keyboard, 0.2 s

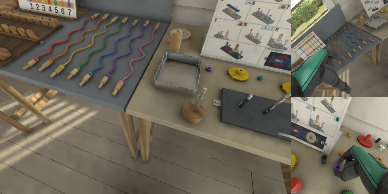R 657 336 295, -32 94 12, 34 -1 94, 8, tips 15 29 124, 16 60 126, 7 44 66, -10 41 58, -21 41 53. L -448 48 203, 9 100 -4, -44 1 -90, 96, tips 15 12 123, 21 -106 124, 4 -106 125, -13 -107 122, -28 -104 102. Base. Head 0 34. Camera 353, 0 79 61, 100 0 0

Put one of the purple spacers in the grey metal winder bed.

R> a1 r12 q1 x8 thumb 0 -2 1 index -1 3 0
